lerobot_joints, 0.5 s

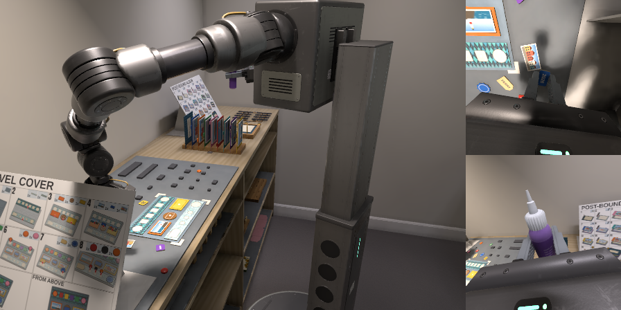R joints 43 72 -71 124 12 -13 -115, 554 -279 1215, 81 57 -14, 57 -82 1, 32. L joints 64 76 -102 97 -53 -11 116, 352 551 929, 1 0 -100, -13 99 0, 19. Torso joints 930. Base. Camera -383 982 1467, 54 -75 -38, -81 -59 0
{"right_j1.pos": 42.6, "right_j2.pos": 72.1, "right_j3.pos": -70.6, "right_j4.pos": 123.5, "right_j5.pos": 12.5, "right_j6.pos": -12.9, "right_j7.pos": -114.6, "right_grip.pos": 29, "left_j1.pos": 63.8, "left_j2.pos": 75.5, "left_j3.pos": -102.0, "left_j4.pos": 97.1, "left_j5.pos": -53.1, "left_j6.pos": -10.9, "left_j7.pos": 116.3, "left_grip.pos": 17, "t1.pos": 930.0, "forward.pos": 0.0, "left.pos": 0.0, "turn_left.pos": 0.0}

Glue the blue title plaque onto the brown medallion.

{"right_j1.pos": 42.5, "right_j2.pos": 72.1, "right_j3.pos": -70.6, "right_j4.pos": 123.5, "right_j5.pos": 12.5, "right_j6.pos": -12.8, "right_j7.pos": -114.6, "right_grip.pos": 0, "left_j1.pos": 66.5, "left_j2.pos": 66.8, "left_j3.pos": -106.8, "left_j4.pos": 113.8, "left_j5.pos": -57.0, "left_j6.pos": -23.2, "left_j7.pos": 93.9, "left_grip.pos": 15, "t1.pos": 930.6, "forward.pos": 0.0, "left.pos": 0.0, "turn_left.pos": 0.0}
